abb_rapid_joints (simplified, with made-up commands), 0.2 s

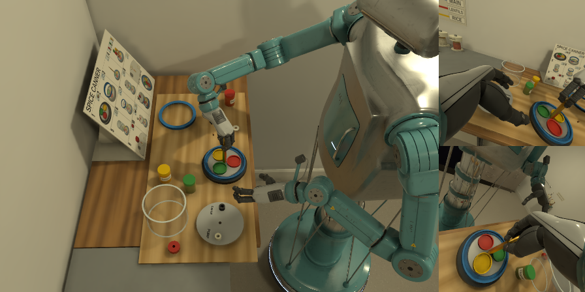R joints 53 18 -50 68 86 -91 -86, 447 -79 129, 0 6 -100, -53 85 5, 3, tips 15 38 124, 24 57 125, 6 55 125. L joints -12 27 -31 131 -16 -47 100, 376 93 152, 41 -71 -57, -86 -50 0, 80, tips 15 0 125, 21 -94 126, 4 -94 125. Torso joints 438. Base. Camera 478 749 1180, -1 -62 -79, -100 3 -1
T_ROB_R: MoveAbsJ [52.8,17.9,-50.2,68.2,85.7,-90.9,-85.7], v10, fine, tool0;
T_ROB_R: g_MoveTo 3.1;
T_ROB_R: Set_thumb [15.4,38.0,124.0];
T_ROB_R: Set_index [24.1,56.8,125.1];
T_ROB_R: Set_middle [6.0,55.4,124.5];
T_ROB_L: MoveAbsJ [-12.5,26.9,-31.0,131.0,-15.7,-46.6,100.3], v10, fine, tool0;
T_ROB_L: g_MoveTo 79.6;
T_ROB_L: Set_thumb [15.4,0.4,124.7];
T_ROB_L: Set_index [21.2,-94.2,125.7];
T_ROB_L: Set_middle [3.9,-94.2,125.0];
Set_torso [437.9];
Set_base [0.0,0.0,0.0];

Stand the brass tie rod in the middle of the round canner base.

T_ROB_R: MoveAbsJ [43.9,25.5,-46.7,85.9,77.6,-75.7,-57.5], v400, fine, tool0;
T_ROB_R: g_MoveTo 0.0;
T_ROB_R: Set_thumb [16.2,49.7,120.0];
T_ROB_R: Set_index [22.2,49.8,122.6];
T_ROB_R: Set_middle [6.0,51.4,123.5];
T_ROB_L: MoveAbsJ [-12.5,26.9,-30.9,130.9,-15.7,-46.5,100.3], v10, fine, tool0;
T_ROB_L: Set_thumb [15.6,0.5,124.7];
T_ROB_L: Set_index [21.1,-94.4,125.7];
T_ROB_L: Set_middle [3.9,-93.5,125.0];
Set_base [0.0,-0.2,0.0];
